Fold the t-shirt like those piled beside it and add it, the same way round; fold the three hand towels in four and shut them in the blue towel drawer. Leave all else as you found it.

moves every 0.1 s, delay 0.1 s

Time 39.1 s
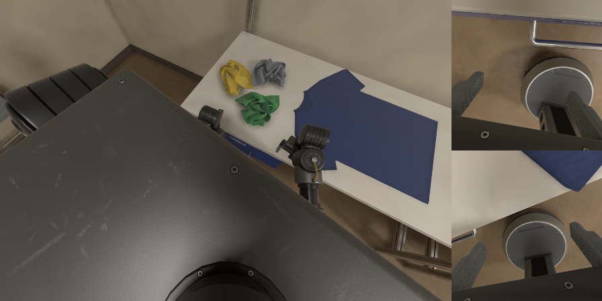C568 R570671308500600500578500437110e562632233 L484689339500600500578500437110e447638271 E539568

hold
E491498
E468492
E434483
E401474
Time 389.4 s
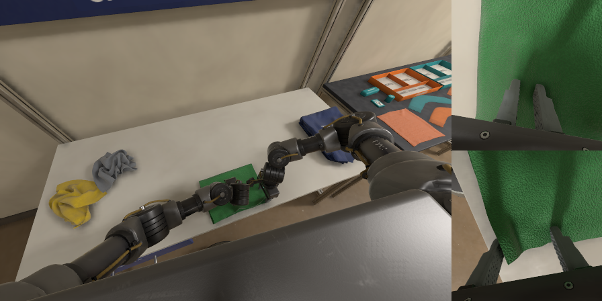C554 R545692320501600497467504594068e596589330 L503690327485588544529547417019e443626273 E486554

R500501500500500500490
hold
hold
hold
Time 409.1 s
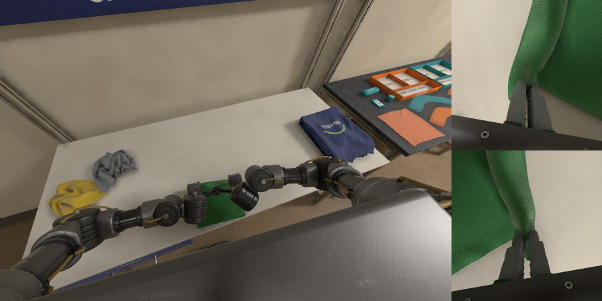C554 R506674327484579560480438576009e585618311 L467674317485579560520562424005e400621268 E486554

R508511473509500502500e469489519 L507511471509500503500
R508514474506500501500e476501505 L507512473506500502500
R507515476503500500500e482507497 L507514475
R505515480e487508495 L506515479
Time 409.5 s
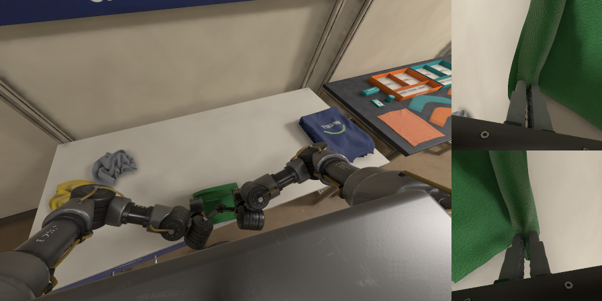C554 R510679316482572567482431570009e574613320 L469679306483572567518569430005e406612282 E486554

R503513484 L505513484
R502510489 L503510490
R501506494 L502506494
R500503497
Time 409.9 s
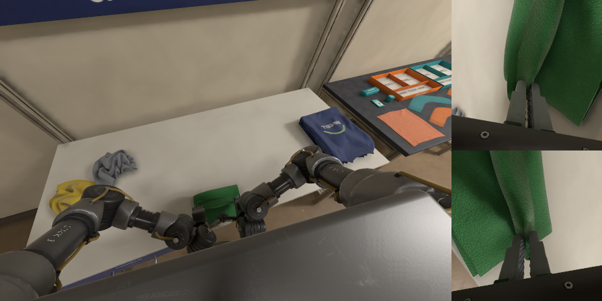C554 R511683311482572567482430570009e570615318 L471684300483572567518569430005e411614283 E486554

R500501499
hold
hold
R501502496501500500500 L501502496501500500500
R503504492502500500500 L502504492502500501500
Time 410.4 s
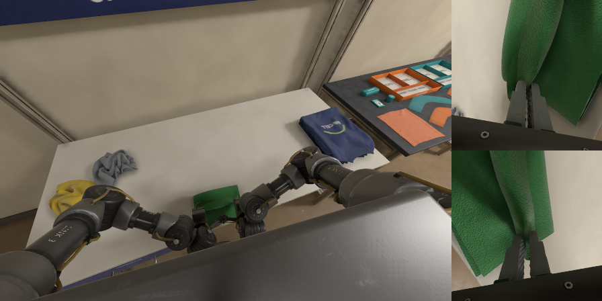C554 R511684310483572567482431570009e569615318 L471684300483572567518569430005e412615282 E486554

R504507487502500501500 L504505487502500501500
R504507485502501501500 L505506485502500501500
R503507485502500500500 L504507485
R503506487502500500500 L503506488502500500500
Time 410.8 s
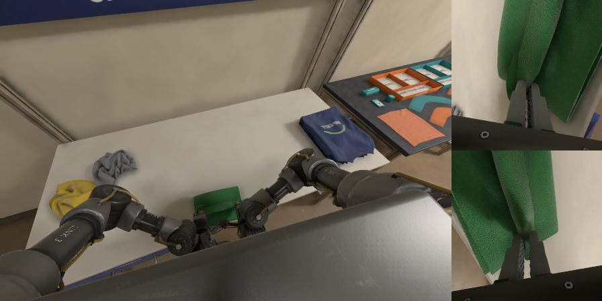C554 R512686306482570569483429568009e567617316 L472686296482570569518571432005e416616283 E486554

L501503493501500500500
hold
hold
hold
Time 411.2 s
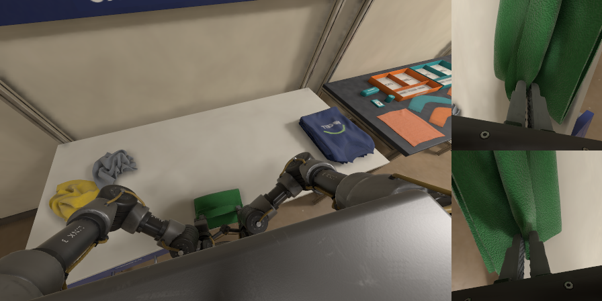C554 R513688303482569570483428567009e565619314 L473687293482569570517572433005e419616283 E486554

R500499500500500500504 L500499500500500500510
R500498501500500500509 L500498500500500500513
R500498501 L500498501
R499498501500500500511 L500498501500500500517
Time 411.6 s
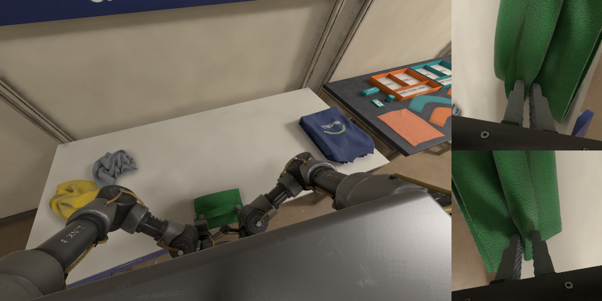C554 R513687303482569570483428567018e566619314 L473687293482569570517572433016e418616283 E486554

hold
R500499500
R501500497499500500500 L501501497
R502502493 L502502493499500500500
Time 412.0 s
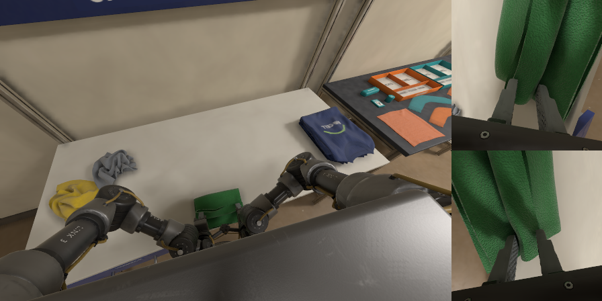C554 R513687303482569570483428567026e566619314 L473687293482569570517572433026e418616283 E486554

R503504488498500500500 L503503488
R504504484 L504504484498500499500
R504504482498500499500 L504504482
R505503481 L504503482498500500500
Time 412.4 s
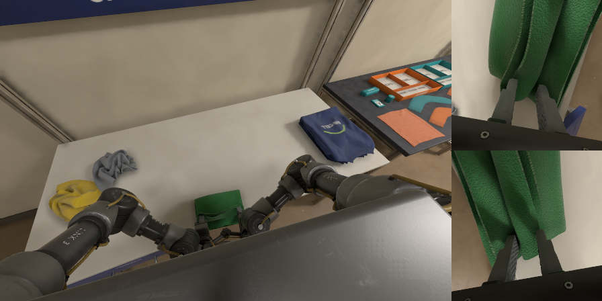C554 R514688298482571568483429569025e567621312 L474688288483571569518571431026e419618281 E486554

R505502482 L505502482499500500500
R505501483 L505501483
R504500484 L504500483e505508492
R504500483 L504500483e503510489
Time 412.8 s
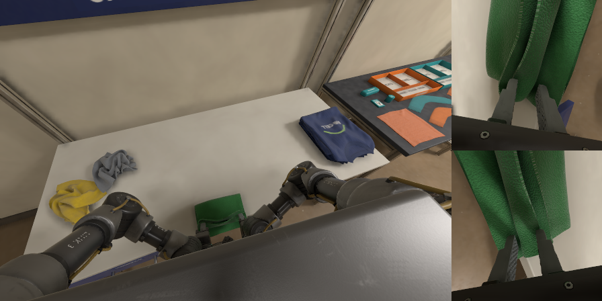C554 R516689292483571568482430569026e568624308 L476689282483571568518570431026e422621279 E486554

R504500483 L504500483
R503500483 L504500484
R502500490 L503500489
R501500496
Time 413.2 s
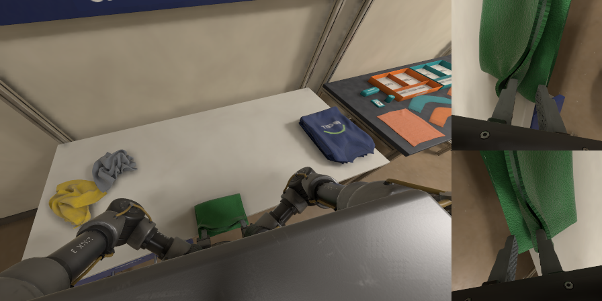C554 R518689285483571568482430569026e568627304 L478688275483571568518570431026e424624275 E486554

hold
R500500500
hold
R499493502500500500503 L499493502500500500503
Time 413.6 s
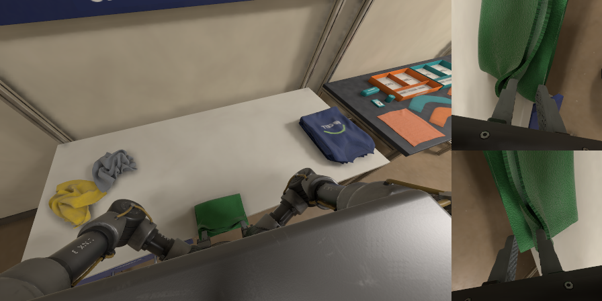C554 R518689285483571568482430569026e568627303 L478688275483571568518570431026e424624274 E486554

R498480507 L498481507
R497470511500500500505 L497470511500500500504
R497466513e514489512 L497467513
R498472510e501485520 L497473510
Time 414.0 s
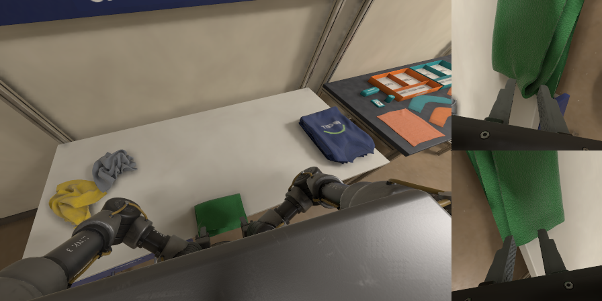C554 R517681287483572567482430569031e572626304 L477681277483572568518570430030e421623276 E486554

R499484506e495488518 L498485506
R500496502500500500500
L500499500
R500500500
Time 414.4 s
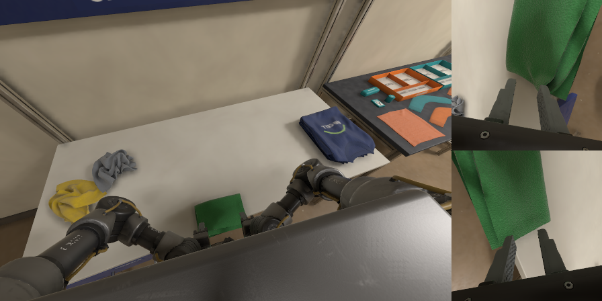C554 R517675290483572567482430569031e573622310 L476675279483572568518570431030e418622276 E486554

hold
hold
hold
hold
L497500505
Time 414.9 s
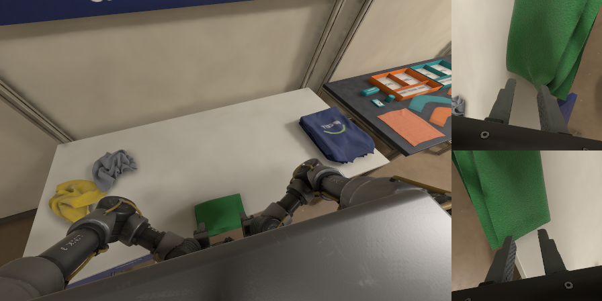C554 R517675290483572568482430569031e573622310 L476675279483571568518570431030e418622276 E486554

L494500511
L490500519
L489501522
L490506518
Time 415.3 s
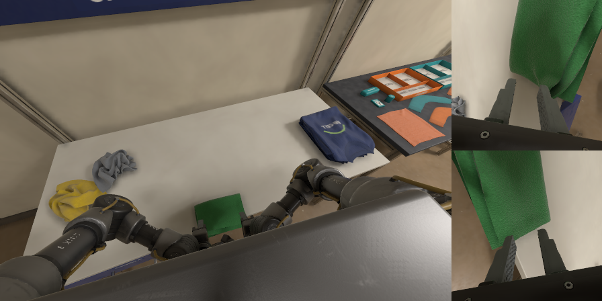C554 R516675290483572568482430569031e572622310 L475675283483571568518570431030e415620278 E486554

L494513512
L498521505
L500525501
L501522498
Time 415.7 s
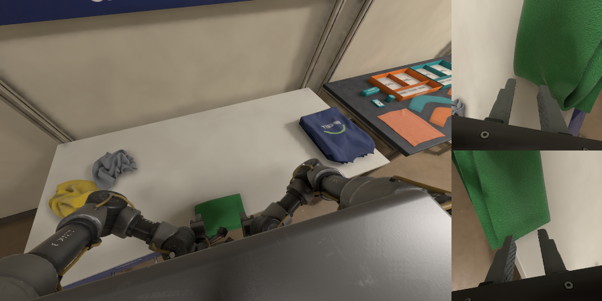C554 R517675290483572568482430569031e573622310 L472680289483571568518570431030e413618279 E486554

L501515497
L501508497
hold
hold
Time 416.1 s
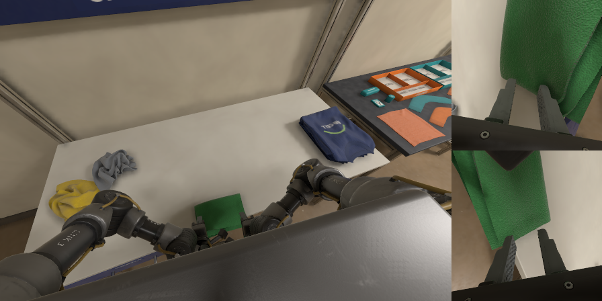C554 R517675290483572568482430569031e573622310 L472686288483571568518570431029e416618280 E486554

L500500500
hold
L500497497
L500491491
L501493487
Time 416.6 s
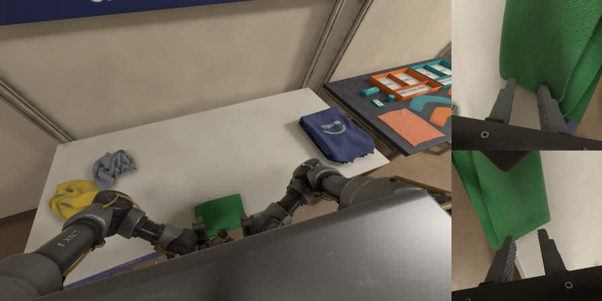C554 R517675290483572568482430569031e573622310 L472686287483571568518570431030e416619280 E486554

L502504487
L502510490
L501508495
hold
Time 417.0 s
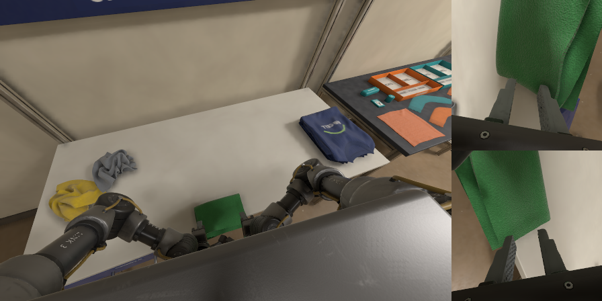C554 R517675290483572568482430569031e573622310 L473686283483571568518570431030e417620278 E486554

L500501500
hold
hold
L500490500
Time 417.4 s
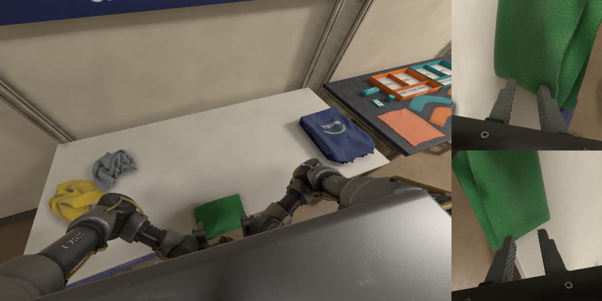C554 R517675290483572568482430569031e573622310 L473687282483571568518570431029e418620278 E486554

L500479501
L500471506
L500470513
L501475521
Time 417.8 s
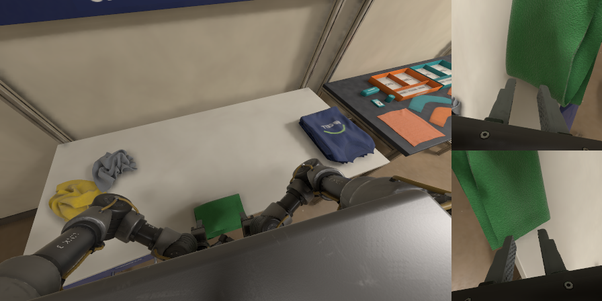C554 R517675290483572568482430569031e573622310 L473679284483572568518570431030e415620278 E486554

L502482525
L501490519
L500496509
hold
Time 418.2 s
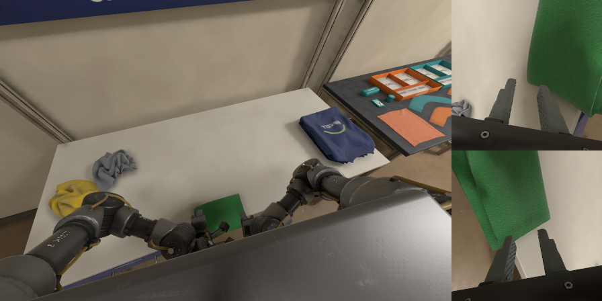C554 R517675290483572568482430569031e573622310 L473673291483572568518570431030e411618279 E486554

hold
hold
R500497505499500500500 L496498503499500500500
R501495512498500500500 L489495507498500500503
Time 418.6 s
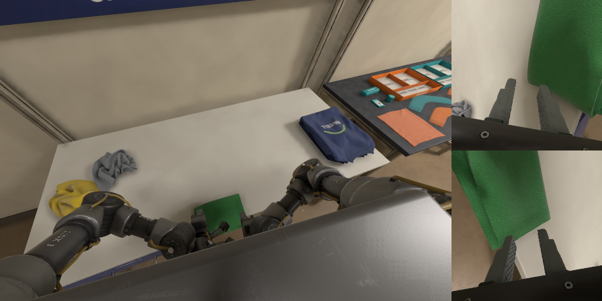C554 R517675290483572567482430569031e573622310 L473673292483572568518570431030e411618279 E486554

R502490525496500499500 L478491513495500499500e468490496
R503486536493500498504 L468488518493500498504e454487489
R503482544492500498500 L460484522492500497500e444489475
R503480547491500498505 L458483524492500498500e444496460
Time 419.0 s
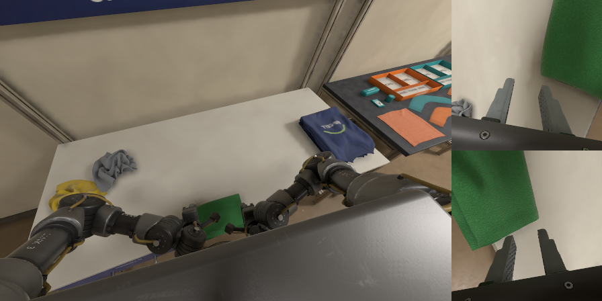C554 R517671300484577562481436574034e580617314 L464669297484577562519564426034e400615277 E486554

R502481543492500498500 L461484522493500498500e455504453
R502482538493500499500 L466485519494500498500e469510451
R502484535494499500500 L470486517494500498504e484516452
R502484535495499500500 L470486518495500499500e497520454
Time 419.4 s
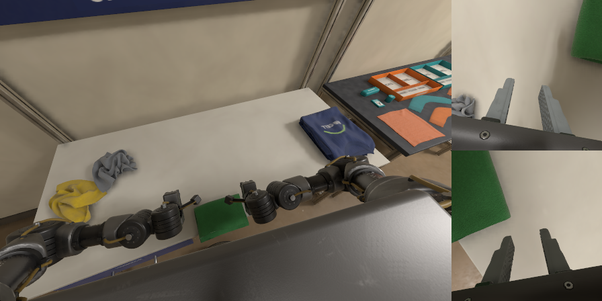C554 R518664316487583554479445581036e599614309 L450663305486583554521556420038e383616259 E486554

R502485535495500499500 L470488518495500499500e508523460
R502485536495500498504 L469488519495500499500e516523468
R503485539495500498500 L467487520494500498500e523521478
R504485539494500498500 L466487520494500499500e524517489
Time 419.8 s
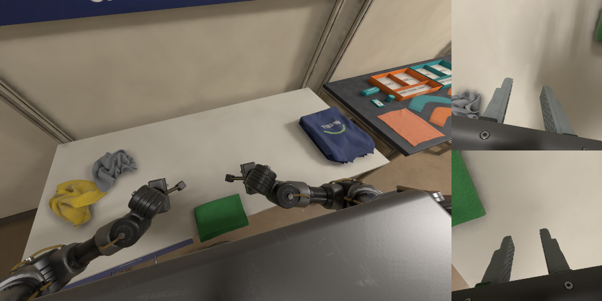C554 R519658330488588547478452585039e600624293 L437657312488587547521549415038e385625242 E486554

R503489530495501499500 L474490516495500499503e518511498
R501493519496501499500 L483494510496500499500
R500497509 L493497505498499500500
hold
